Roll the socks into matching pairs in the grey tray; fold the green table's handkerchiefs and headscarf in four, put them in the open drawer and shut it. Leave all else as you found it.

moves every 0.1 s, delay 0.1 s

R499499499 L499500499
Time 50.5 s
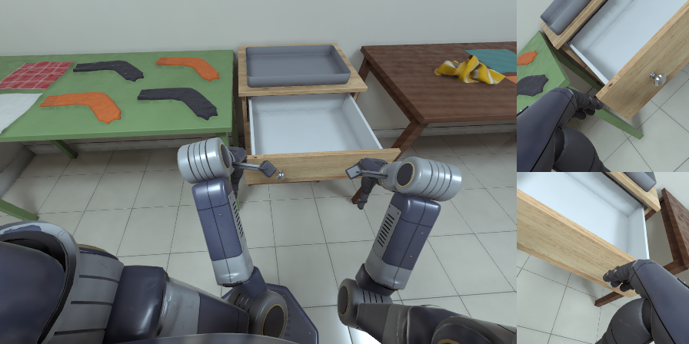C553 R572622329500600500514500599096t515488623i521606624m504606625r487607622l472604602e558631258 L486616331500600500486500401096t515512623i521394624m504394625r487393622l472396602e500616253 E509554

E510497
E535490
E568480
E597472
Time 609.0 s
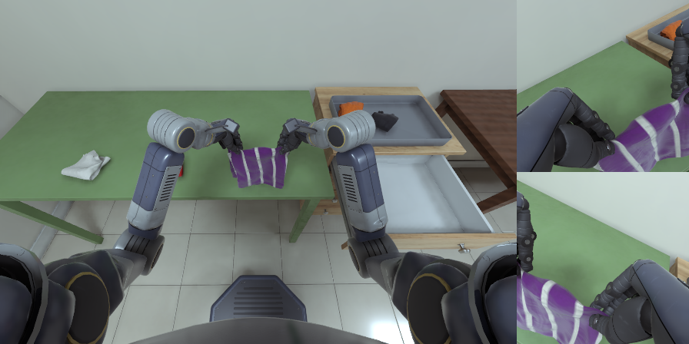C555 R518614350465594501485493599000t516537625i522551626m503551625r488548622l473549609e568625277 L485614349534594502487507401000t514461625i521448626m503448626r487453622l472451610e431623277 E500556

hold
hold
hold
hold
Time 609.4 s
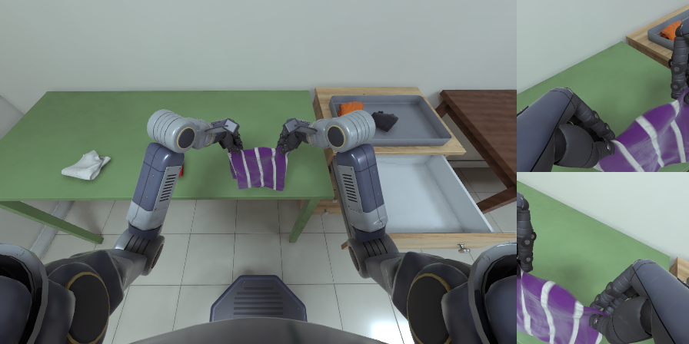C555 R518614350465594502485493599000t516537625i522551626m503551625r488548622l473549609e568625277 L485614349535594502487507401000t514461625i521448626m503448626r487453622l472451610e431624277 E500556

hold
L500499499
hold
hold
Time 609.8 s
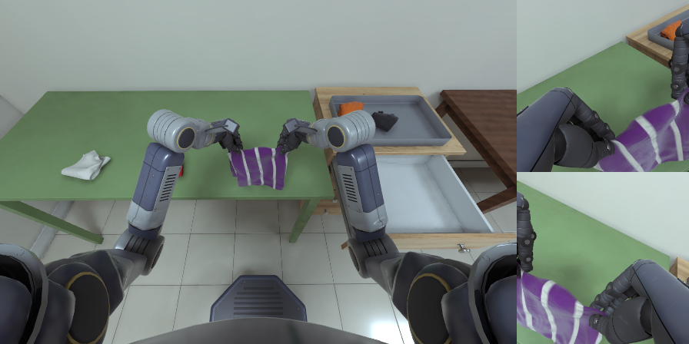C555 R518614350465594502485493599000t516537625i522551626m503551625r488548622l473549609e568625277 L485614349535594502487507401000t514461625i521448626m503448626r487453622l472451610e431624277 E500556

hold
hold
hold
hold
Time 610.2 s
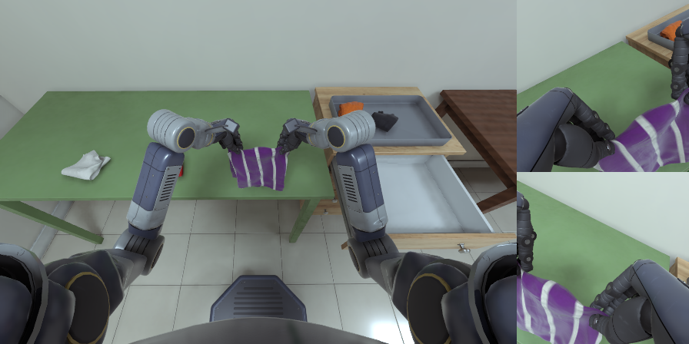C555 R518614350465594502485493599000t516537625i522551626m503551625r488548622l473549609e568625277 L485614349535594502487507401000t514461625i521448626m503448626r487453622l472451610e431624277 E500556

hold
hold
hold
hold
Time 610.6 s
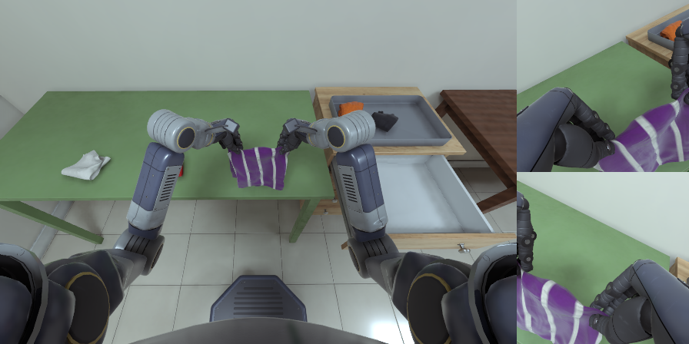C555 R518614350465594502485493599000t516537625i522551626m503551625r488548622l473549609e568625277 L485614349535594502487507401000t514461625i521448626m503448626r487453622l472451610e431624277 E500556

hold
hold
B500498500
B500493500
B501486500
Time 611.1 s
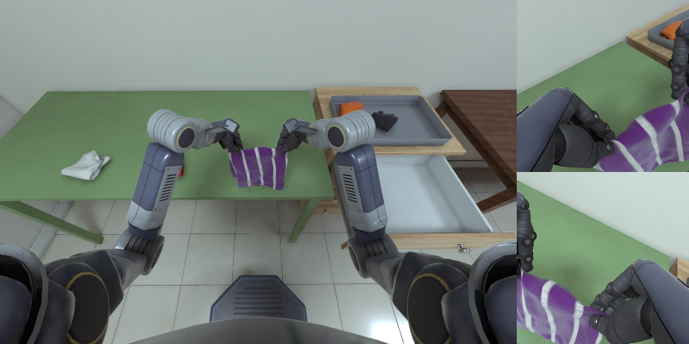C555 R518614350465594502485493599000t516537625i522551626m503551625r488548622l473549609e568625277 L485614349535594502487507401000t514461625i521448626m503448626r487453622l472451610e431624277 E500556

B501480500
B501473500
B501467499
R502499498 B502462499
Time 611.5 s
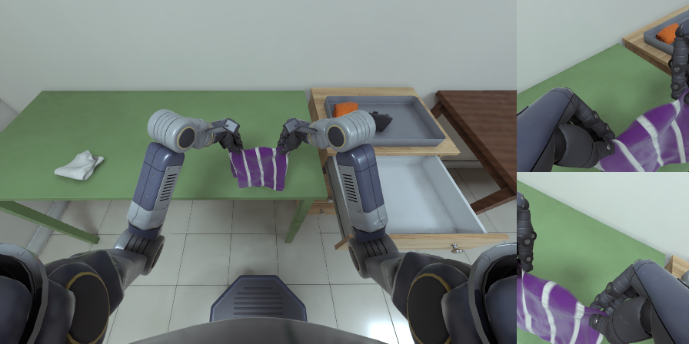C555 R518614350465594502485493599000t516537625i522551626m503551625r488548622l473549609e569625277 L485614349535594502487507401000t514461625i521448626m503448626r487453622l472451610e432623277 E500556

B502457500
B502452500
B502448500
B503444499
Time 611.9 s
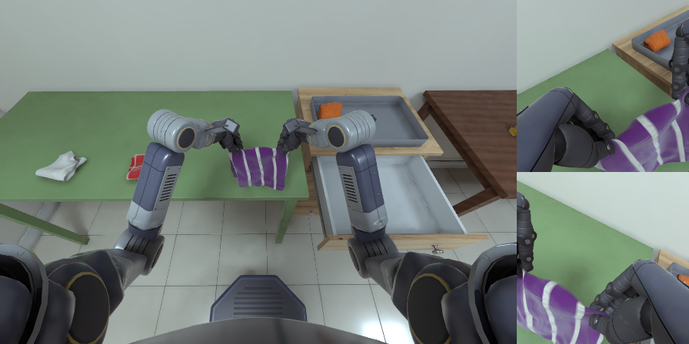C555 R518614350465594501485493599000t516537625i522551626m503551625r488548622l473549609e569625277 L485614349535594502487507401000t514461625i521448626m503448626r487453622l472451610e432624277 E500556

B503440499
B503437499
B503435500
B503433500
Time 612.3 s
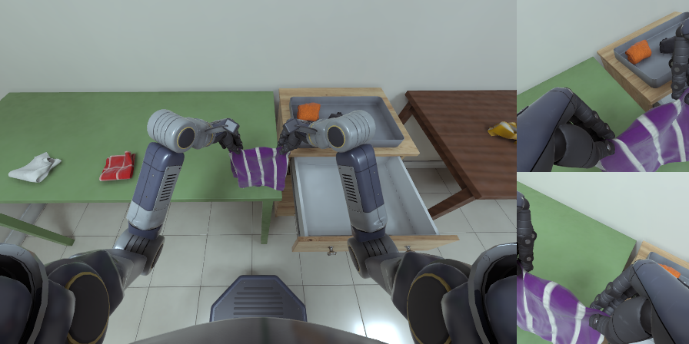C555 R518614350465594502485493599000t516537625i522551626m503551625r488548622l473549609e568625277 L485614349535594502487507401000t514461625i521448626m503448626r487453622l472451610e431624277 E500556

B503432499
B503431499
B503431499
B503431500
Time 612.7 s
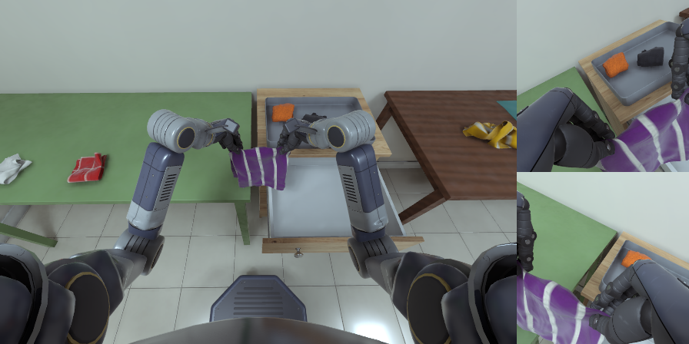C555 R518614350465594502485493599000t516537625i522551626m503551625r488548622l473549609e568625277 L485614349535594502487507401000t514461625i521448626m503448626r487453622l472451610e431624277 E500556

B503433500
B503434499
B503437499
B502440500
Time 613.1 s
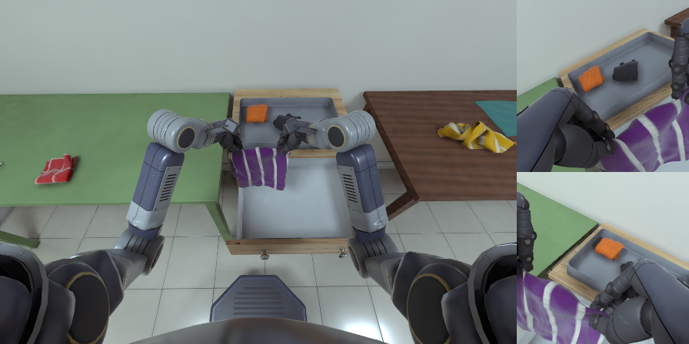C555 R518614350465594502485493599000t516537625i522551626m503551625r488548622l473549609e568625277 L485614349534594502487507401000t514461625i521448626m503448626r487453622l472451610e431624277 E500556

B502443500
B502446499
B503451499
B502456500
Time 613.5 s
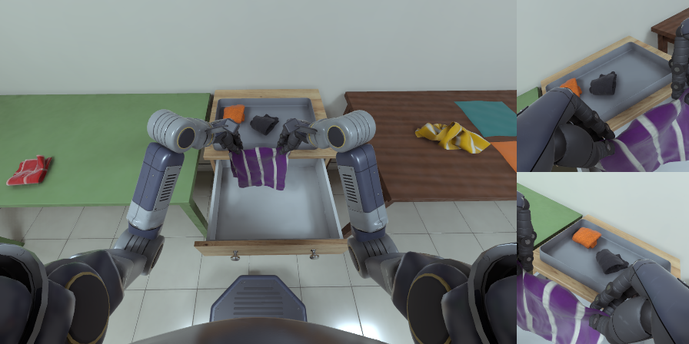C555 R518614350465594502485493599000t516537625i522551626m503551625r488548622l473549609e568625277 L485614349534594502487507401000t514461625i521448626m503448626r487453622l472451610e430624277 E500556

B502461500
B501467500
B501473500
B501479500
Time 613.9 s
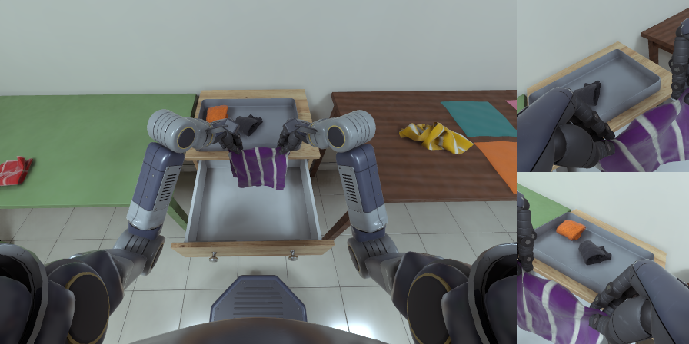C555 R518614349465594501485493599000t516537625i522551626m503551625r488548622l473549609e567625277 L485614349534594502487507401000t514461625i521448626m503448626r487453622l472451610e430624277 E500556

B501485499
B500491499
hold
hold
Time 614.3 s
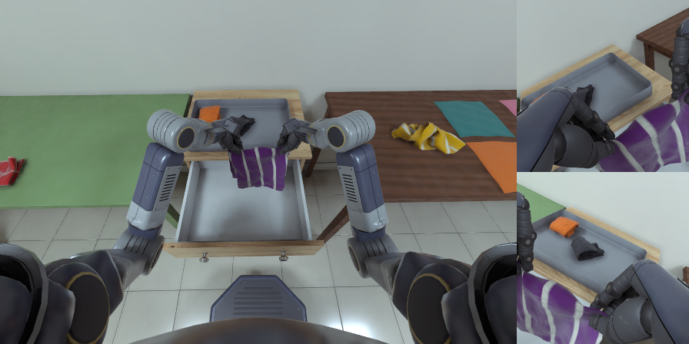C555 R518614349465594501485493599000t516537625i522551626m503551625r488548622l473549609e567625277 L485614349534594502487507401000t514461625i521448626m503448626r487453622l472451610e430624277 E500556

hold
hold
hold
hold
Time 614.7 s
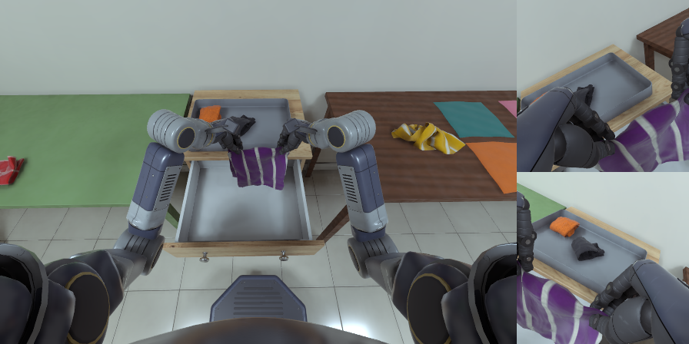C555 R518614350465594502485493599000t516537625i522551626m503551625r488548622l473549609e568625277 L485614349535594502487507401000t514461625i521448626m503448626r487453622l472451610e431624277 E500556

hold
hold
R500503494 L500504494
R501508488500500499500 L501508488
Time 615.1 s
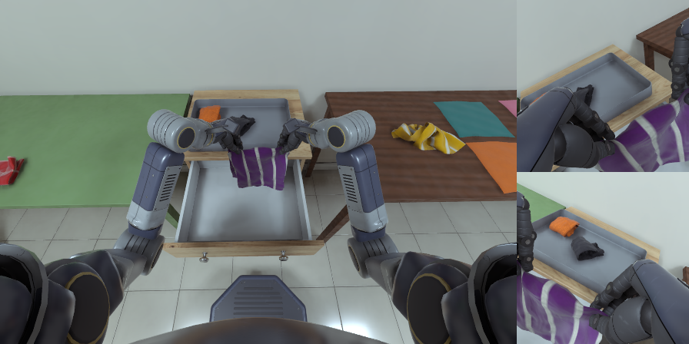C555 R518614350465594502485493599000t516537625i522551626m503551625r488548622l473549609e568625277 L485614349535594502487507401000t514461625i521448626m503448626r487453622l472451610e431624277 E500556

R503510485 L502510485499500499500
R503511483499500499500 L502511484
R502513483499500498500 L502513483499500499500
R502515482499500498500 L502515482
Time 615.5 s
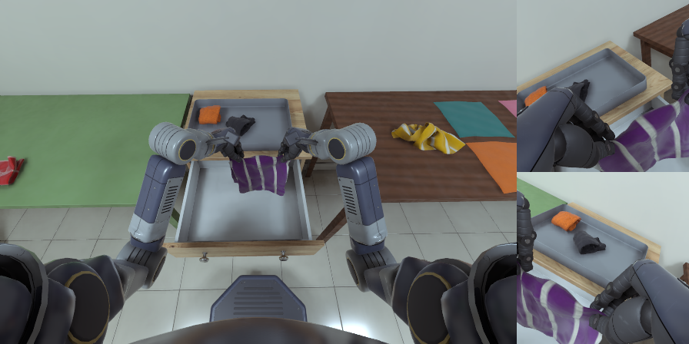C555 R519619344466594501485493599000t516537625i522551626m503551625r488548622l473549609e566628270 L486619344536593502487507401000t514461625i521448626m503448626r487453622l472451610e433627270 E500556

R502516481499500498500 L502516481499500499500
R502516480 L501517480498500499500
R502517480499500498500 L501518479
R501518480 L501518479499499499500
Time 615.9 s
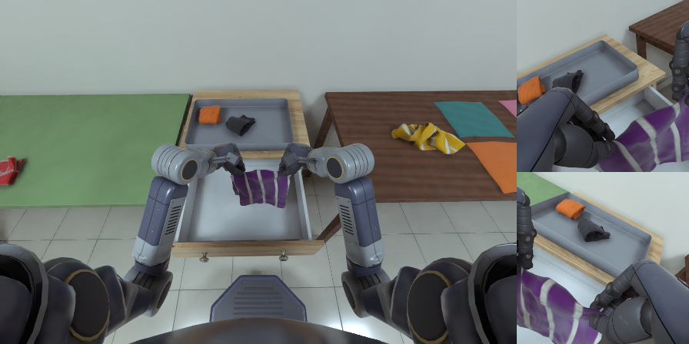C555 R520626336469595500485495599000t516537625i522551626m503551625r488548622l473549609e562632257 L487626335537593500487505401000t514461625i521448626m503448626r487453622l472451610e438632257 E500556

R501519480499500499500 L501518480498499500500
R501519479498500499500 L501519480498500500500
R500519479 L500519479498500500500
R500520480498499499500 L499519479
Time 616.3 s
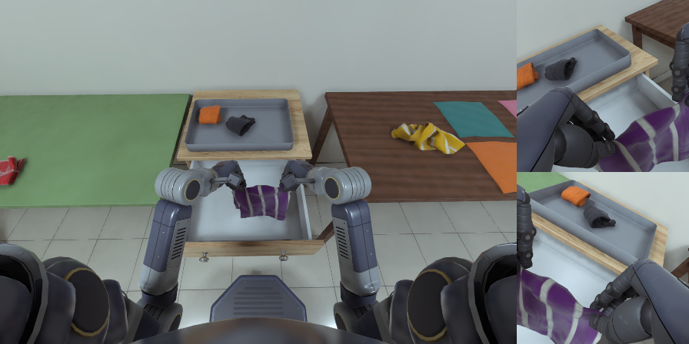C555 R521635327471596498485497599000t516537625i522551626m503551625r488548622l473549609e555633242 L487635327538593498488502401000t514461625i521448626m503448626r487453622l472451610e447633241 E500556

R500519481 L500519481499500501500m502512494
R500519482498500500500 L500520482498500501500
R501519484 L500519484
R500519486499500500500 L500519487498500500500
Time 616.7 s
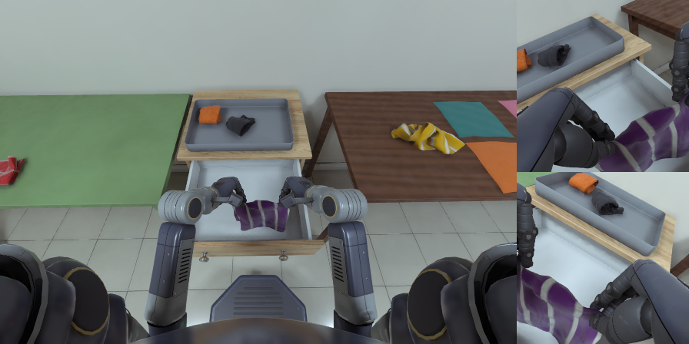C555 R521643319471596495484500599000t516537625i522551626m503551625r488547622l473549609e547630227 L487644318537593496488500401000t514461625i521448626m506448626r487453622l472451610e457630225 E500556

R500518489498500499500 L500518489498500500500
R500517492497500499500 L500517491498500501500e510494488
R500516493 L500516493497500501500e508495492
R500514495498500500500 L500514495
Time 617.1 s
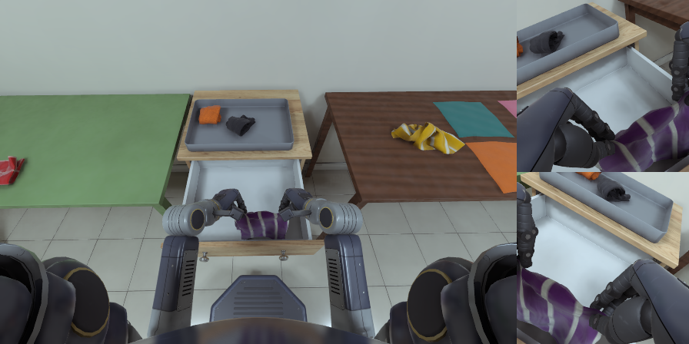C555 R521652314472596492484503599000t516537625i522551626m504551625r488547622l473549609e543627220 L488652314537593493488497401000t514461625i521448626m506448627r487453622l472451610e463626217 E500556

R500508497 L500508497499500500500
L500502499
hold
hold
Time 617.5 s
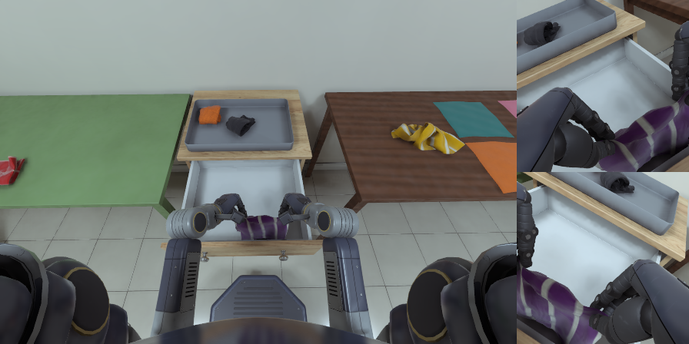C555 R521656313472596491484505599000t516537625i522551626m504551625r488547622l473549609e542626218 L488656312537593491488495401000t514461625i521448626m506448627r487453622l472451610e464625216 E500556

hold
hold
L500499499
R501499499
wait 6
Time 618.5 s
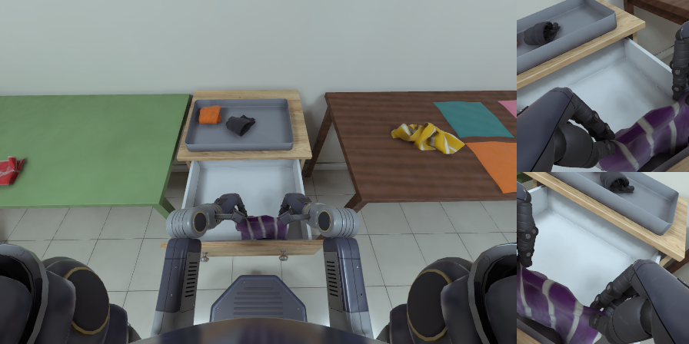C555 R521656313472596491484505599000t516537625i522551626m504551625r488547622l473549609e542626218 L488656312537593491488495401000t514461625i521448626m506448627r487453622l472451610e464626216 E500556

hold
hold
R500504500 L500504500
R500509501499500500500 L500510500499500500500
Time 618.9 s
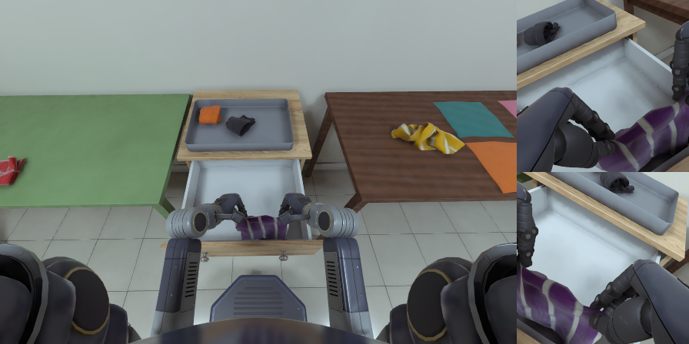C555 R521656313472596491484505599000t516537625i522551626m504551625r488547622l473549609e542626218 L488656312537593491488495401000t514461625i521448626m506448627r487453622l472451610e464626216 E500556

R500512501498500500500 L500512501498500500500
R500513503498500499500 L500512503498500500500
R500513505498500499500 L500512505498500500500
R500512506497500500500 L499512507497500501500
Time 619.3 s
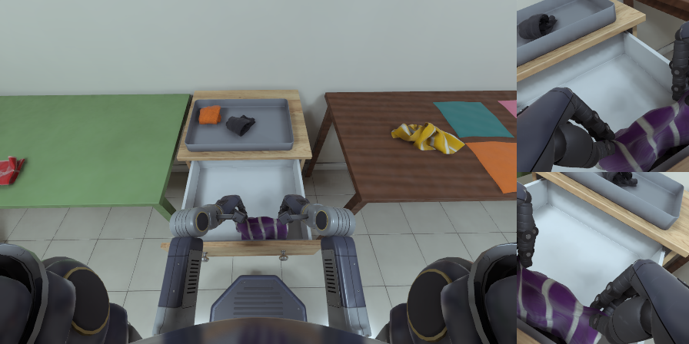C555 R521661314473595488484508598000t516537625i522551626m504551625r488547622l473549609e542627219 L488661313537592488488492401000t514461625i521448626m506448627r487453622l472451610e463626217 E500556

R500511509496500500500 L500512509497500501500
R500511513496500499500 L500511512496500500500
R500511515496500499500 L500511515496500500500
R500511516496500499500 L500511517496500501500
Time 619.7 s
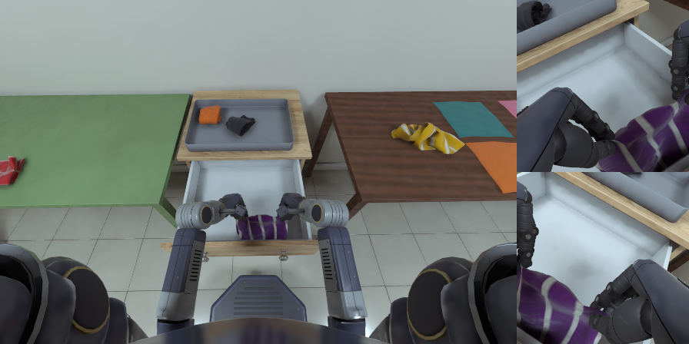C555 R521666318473595483484513598000t516537625i522551626m504551625r488547622l473549609e546630226 L488666317536592484488487402000t514461625i521448626m506448627r487453622l472451610e459629224 E500556

R500510516496500500500 L500511516495500501500
R500510516495501500500 L500511516495500501500
R500511517495500499500 L500511516495500501500
R500511517495500499500 L500511516495500500500
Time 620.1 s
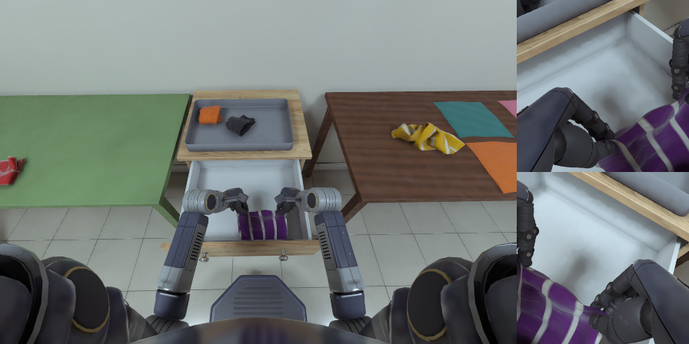C555 R521671325474594476485520597000t516537625i522552626m504551625r488547622l473549609e552633237 L488672325535591477488480403000t514461625i521448626m506448627r487453622l472451610e451633236 E500556

R500511517495500499500 L499511517495500500500
R500512517495500499500 L499511517495500501500
R500512516495500499500 L500512516495500501500
R500512516495500500500 L500513516495500501500
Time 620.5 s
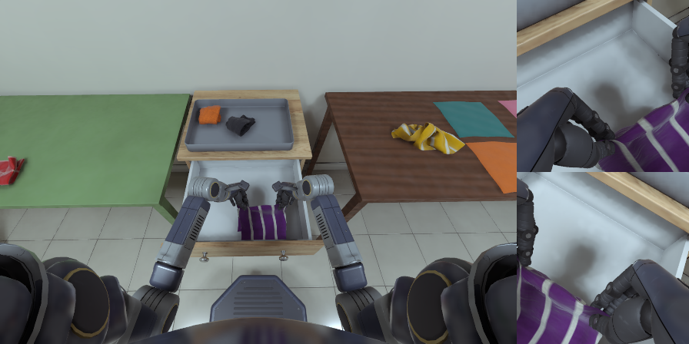C555 R521677333476592468485529595000t516537625i522552626m504551625r488547622l473549609e559633250 L487677332534589469488471405000t514461625i521448626m506448627r487453622l472451610e442633249 E500556

R500512515495500500500e513495529 L500513516495500501500
R500512515495501499500 L500512515495500501500
R501513514495501499500 L500512514495499500500
R500513513495500499500 L499512514495499500500
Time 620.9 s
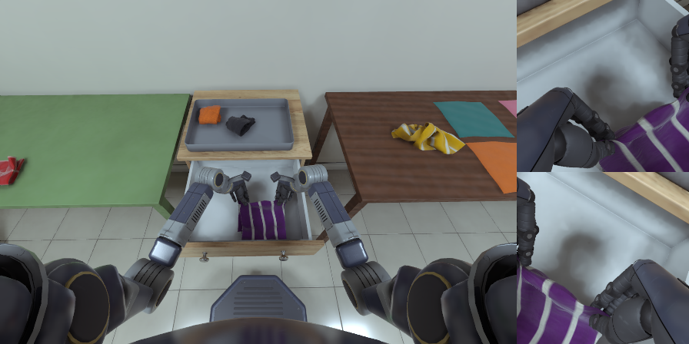C555 R521683340477589461486537592000t516537625i522551626m504551625r488547622l473549609e564631262 L487683339533586461488463408000t514461625i521448626m506447627r487453622l472451610e437630262 E500556

R500511514496500499500 L499511513496500501500
R499510514496500500500 L500511513496500501500
R500510512497500500500 L500511512496500501500
R500510511497500499500 L499509512497500500500
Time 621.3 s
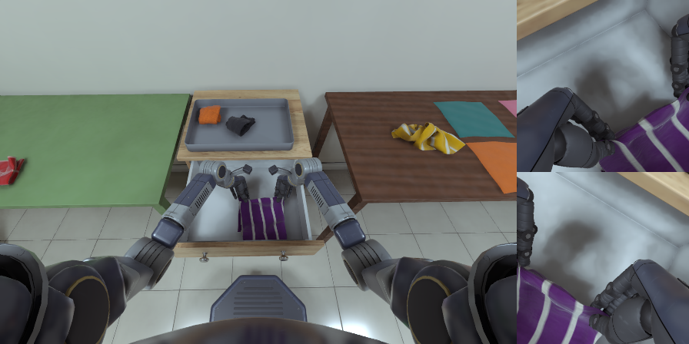C555 R521688346478586454486544589000t516537625i522551626m504551625r488547622l473549609e565627273 L487688345532583455489456411000t514461625i521448626m506447627r487453622l472451610e436627273 E500556

R500509510497500499500 L499508511498500500500
R500508510498500500500 L500508510498500501500
R500507509498500500500 L500508508498500501500
R500506507 L500506507498500500500
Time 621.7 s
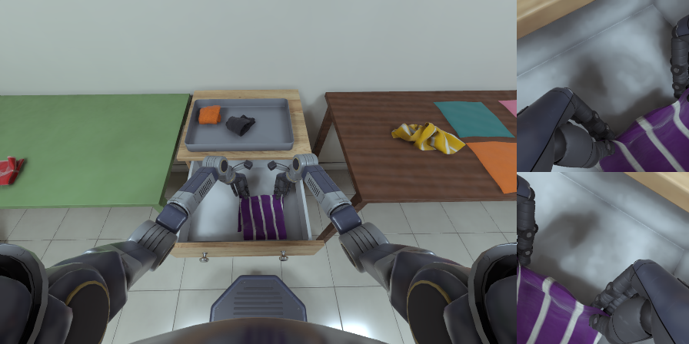C555 R520693351478584450486548586000t516537625i522552626m504551625r488547622l473549609e564623282 L487693350532581451489452413000t514461625i521448626m506447627r487453622l472451610e438623281 E500556

R500503504499500500500 L500503504
hold
hold
hold
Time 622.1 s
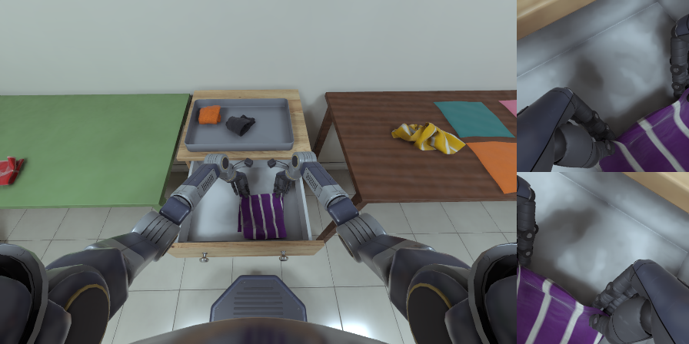C555 R520694353478583448486550585000t516537625i522552626m504551625r488547622l473549609e563621285 L487694352532580449489450414000t514461625i521448626m506447627r487453622l472451610e439621285 E500556

L499499499
hold
R500500500 L500500500
R500502502 L500502502
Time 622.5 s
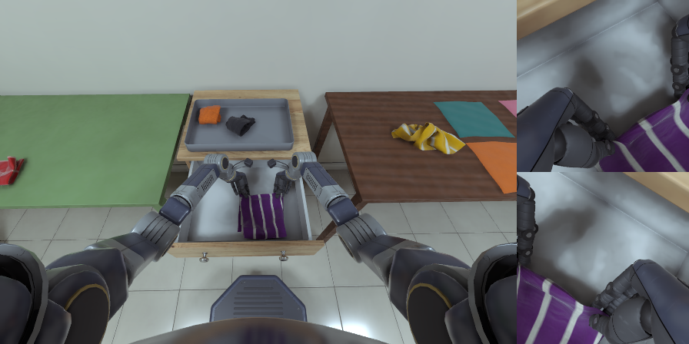C555 R520694353478583448486550585000t516537625i522552626m504551625r488547622l473549609e563621285 L487694352532580450489450414000t514461625i521448626m506447627r487453622l472451610e439621285 E500556

R500504503 L500504503
R500505503 L500505503
R500506503 L500506503
R500506503 L499506503
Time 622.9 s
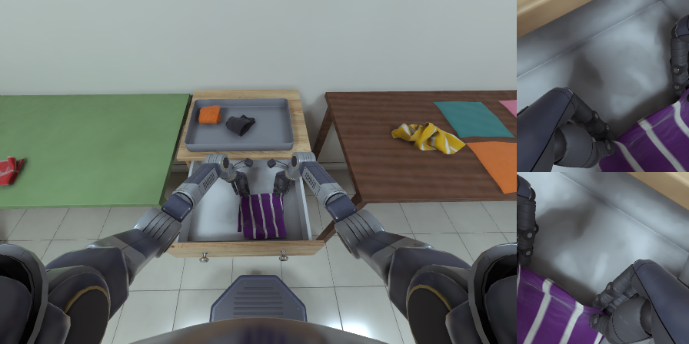C555 R520697354478583448486550585000t516537625i522552626m504551625r488547622l473549609e562620287 L487697354532580450489450414000t514461625i521448626m506447627r487453622l472451610e440620287 E500556

R501506502 L500506502
R501506501 L500505501
R500503501 L500504500
hold
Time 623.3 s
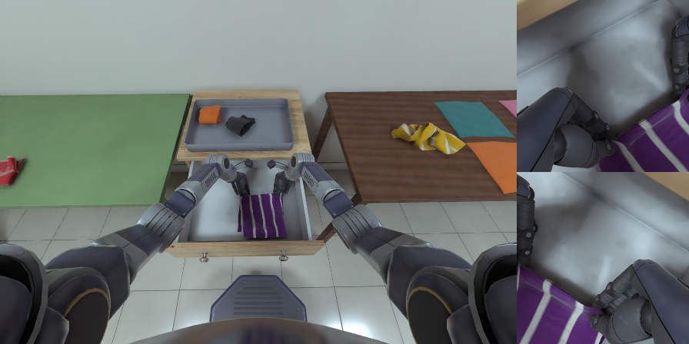C555 R520700356478583448486550585000t516537625i522552626m504551625r488547622l473549609e560619290 L487700355532580450489450414000t514461625i521448626m506447627r487453622l472451610e442618289 E500556

R500500499
L499499499
hold
hold
hold
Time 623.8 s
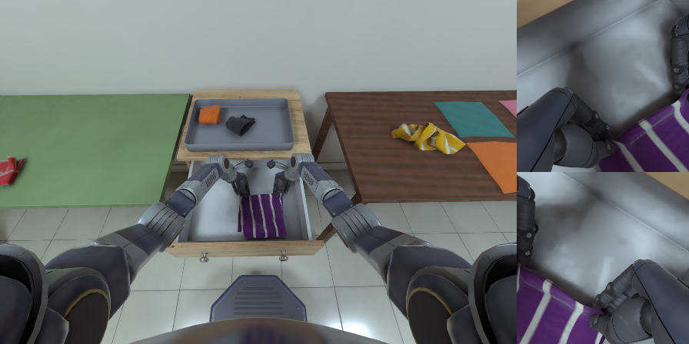C555 R520700356478583448486550585000t516537625i522552626m504551625r488547622l473549609e560618290 L487700355532580450489450414000t514461625i521448626m506447627r487453622l472451610e442618289 E500556

R500498500505500500500t503532485i497482492m501492496r500502500l499502501 L500498500505500500500t505466484i498518492m499510494r500498500l500498500
R500497501510500501500t501515494i498496498m501503499r499510501l497509502 L500497501509500499500t503485493i500504498m498499497r500493500l499491501
R500497500511500502500t499494499i499512500m500514500r500515501l499518501 L500498500511500498500t501507499i499488500m498491498r499483500l499479501e490510484
R500498500511500502500t499486500i500516500m500519501r500517500l501516500 L500498500512500498500t500516499i499482500m498486499r500481501l500480500
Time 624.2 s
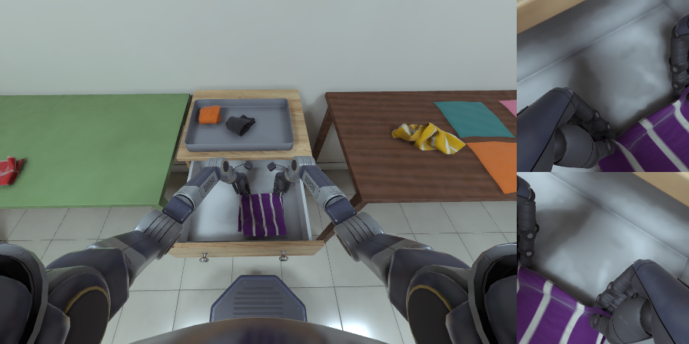C555 R520699357478587456486542590001t516538624i521554627m504554625r487553622l471555610e561621286 L487700356533584457489458410000t514460625i523447626m505445626r487449622l471445610e441620286 E500556

R500499501512500502500t499483501i500517499m500516500l501512499 L501498501511500498500t501519500i499482499m499485500r501487500l502490499
R499499502512500502500t500489501i500510499m500508500r500508499l501507499 L501499502511500499500t500512500i500490499m500490500r501491499l502495498
R500499503511500501500t500497500i500503499m500502499r500505500l501505499 L500500502511499499500t500504500i499497499m500496500r500496499l501497499
R500499503511500501500m500499500r500503500 L500499503511500498500
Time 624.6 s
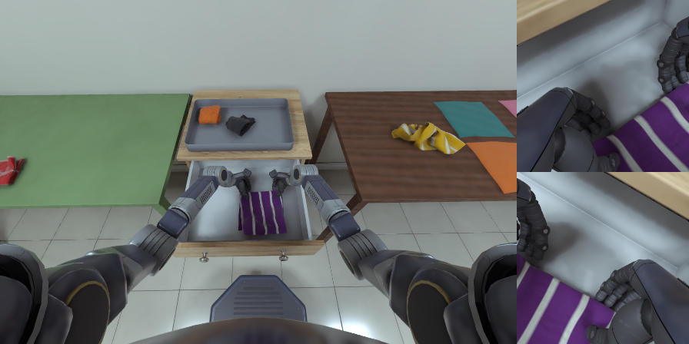C555 R520699359475593472485525596033t515523624i521571625m504571626r487568622l472570609e563626277 L487700358534590472488475404033t515477624i521429625m504430625r488431622l473430609e438624278 E500556

R500500503511500502500 L500499504511500498500t500499500i500501500m500501500
R500500504511500502500 L500500505511500499500
R500499506511500502500 L500500505511500499500
R500499506511500502500 L500498506512500498500
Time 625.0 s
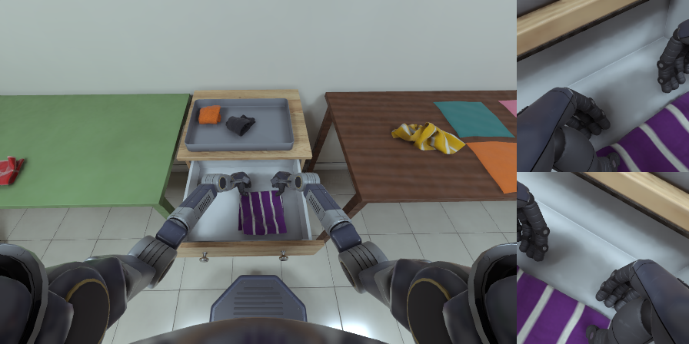C555 R520699362473595488484508598032t515523624i521570625m504570625r487570622l473572609e563628271 L487700361536592488488492401031t515476624i521430625m504430625r487430622l473427609e438627272 E500556

R500499507511500501500 L500498507512500498500
R500498508511500501500 L500498508511500498500
R500498508511500502500 L500498508511500498500
R500497508511500502500 L499497508510499499500
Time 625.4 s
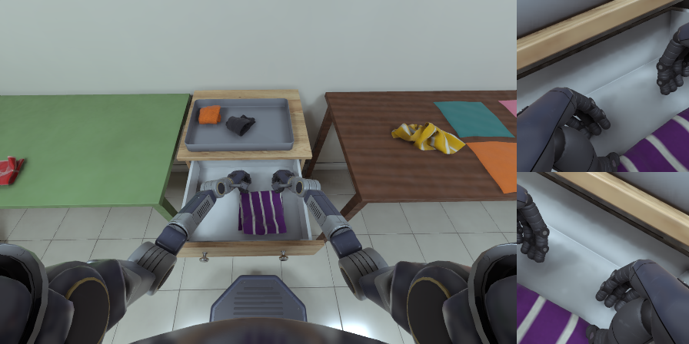C555 R520699366470595504484491598032t515523624i521570625m504570625r487570622l473572609e563629268 L487699365539592504487510401031t515476624i521430625m504430625r487430622l473427609e438628269 E500556

R500494508507500501500 L500494508506499499500
R500490506 L500490506
R499483502 L500483502
R499477495 L501477495
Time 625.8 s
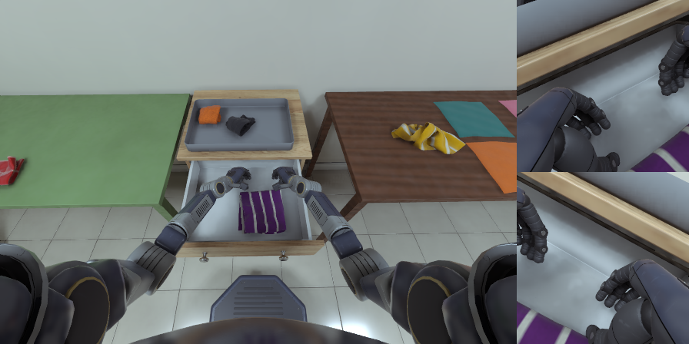C555 R520696369469594512484482597032t515523624i521570625m504570625r487570622l473572609e563630267 L487696369540591512488517402031t515476624i521430625m504430625r487430622l473427609e437628269 E500556

R500471485 L501471486
R501466478 L500467478
R501462474 L499462473
R500463474 L500462474
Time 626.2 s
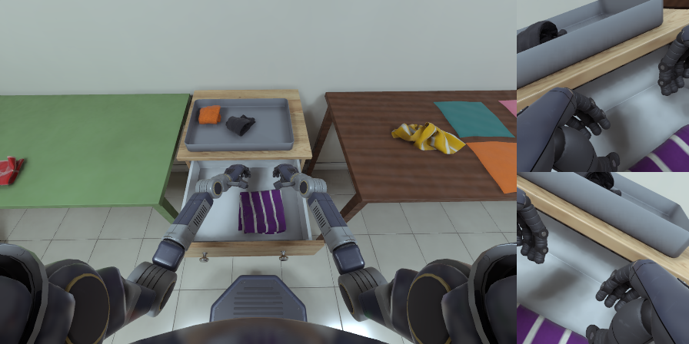C555 R520682363469594512485482597032t515523624i521570625m504570625r487570622l473572609e561632258 L487682362540591512489517402031t515476624i521430625m504430625r487430622l473427609e440631259 E500556

R500477484 L500477484
R500493495 L500493495
hold
hold
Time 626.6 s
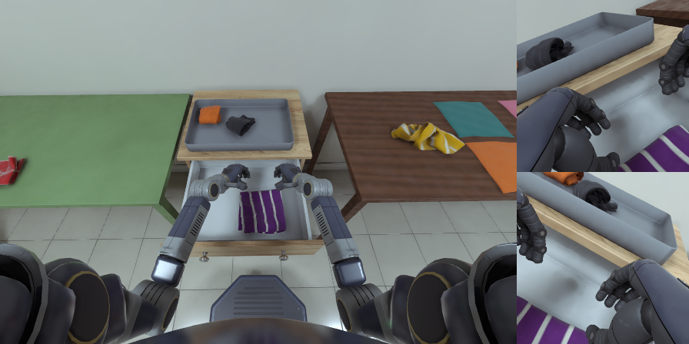C555 R520674358469594512485482597032t515523624i521570625m504570625r487570622l473572609e558633250 L487674357540591512489517402031t515476624i521430625m504430625r487430622l473427609e443633250 E500556

hold
hold
R499499498 L501499498
R499499498 L501499498
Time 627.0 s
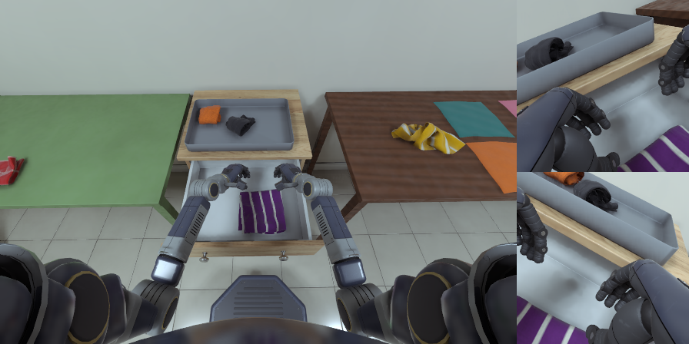C555 R520674357469594512484482597032t515523624i521570625m504570625r487570622l473572609e558633250 L487674357540591511489517402031t515476624i521430625m504430625r487430622l473427609e443633250 E500556

hold
R500500499
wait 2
R500490497499501499500t500492500i500508500m500509500r500509500l500509500 L499489496500500503500t500509500i500491500m500491500r500491500l500492500
R500480494498501497500t500490500i500510500m500511500r500511500l500510500 L497478494499500506500t500510500i500489500m500489500r500489500
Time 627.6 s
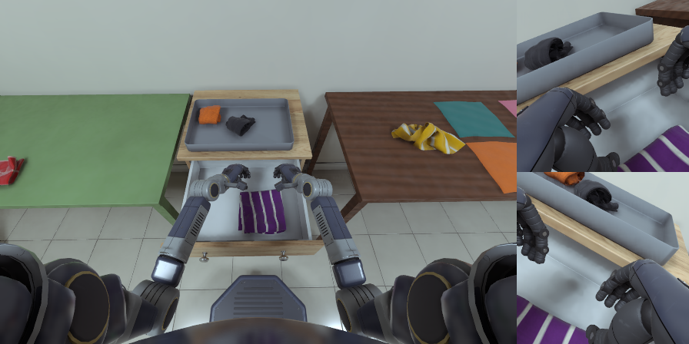C555 R520674357469594512484482597032t515523624i521570625m504570625r487570622l473572609e558633250 L488674356540591511489517402031t515476624i521430625m504430625r487430622l473427609e443633250 E500556

R501474492498501495500m500509500l500509500 L494473492497499507500t500509500m500491500l500493500
R501473493497500495500 L492472492497499508500l500496500
R502473495497500495500 L489472495497499509500
R504474498497501494500 L486474498497500509500
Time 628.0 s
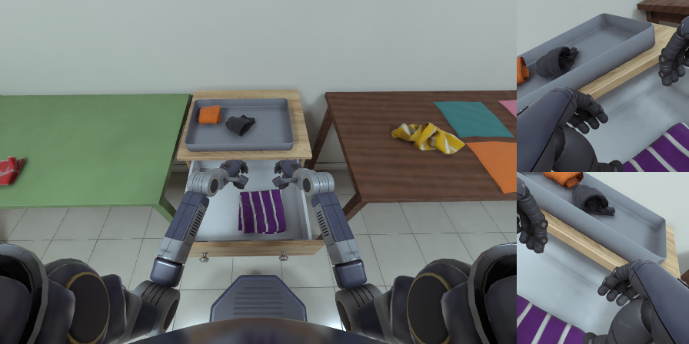C555 R520664354475596509485487598051t515514624i521580625m504580626r487581622l473583609e558633250 L485663354530595509488513402051t515486624i521420625m504420625r487419621l473419609e443633250 E500556

R509475499497501493500 L482475499497501508500
R514476500497500492500e510497518 L478477500498501508500e489497515
R520478500497500492500 L474479499498501509500
R525480499498500493500 L470480499498501509500
